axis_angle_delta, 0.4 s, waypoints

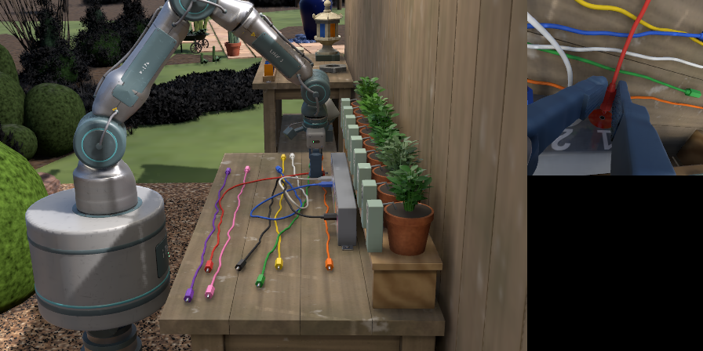R 570 146 44, 2 23 -97, 6 97 23, 12. Base. Camera 425 -1588 610, 0 95 -31, 100 -1 -3

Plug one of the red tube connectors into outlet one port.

position: 1.4 -0.1 0.0; rotation: 0.10 -0.94 -0.32 0.2; gripper: 0.1
